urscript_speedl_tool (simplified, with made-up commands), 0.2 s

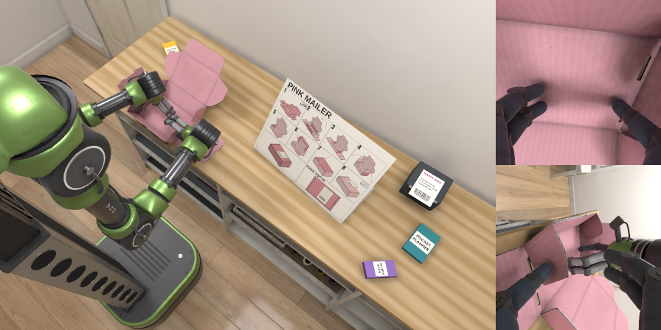R -262 1028 693, -69 38 61, -32 -92 21, 61, tips 0 -40 146, 12 38 146, -12 38 146. L -338 1097 833, 14 98 13, -77 3 64, 78, tips 0 49 145, 12 -48 146, -12 -45 147. Base. Camera 1117, 0 88 47, 100 0 0

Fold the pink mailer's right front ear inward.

right: speedl(in_tool([0.021, 0.034, 0.118, 0.17, 0.01, 0.00]), a=5)
right: rq_move(133)
right: set_thumb([0.000, 0.000, 0.000])
right: set_index([0.000, 0.000, 0.000])
right: set_middle([0.000, 0.000, 0.000])
left: speedl(in_tool([0.000, 0.000, 0.000, 0.00, 0.00, 0.00]), a=5)
left: rq_move(99)
left: set_thumb([0.000, 0.006, 0.003])
left: set_index([0.000, -0.005, -0.001])
left: set_middle([0.000, -0.005, 0.000])
set_base([0.000, 0.000, 0.00])
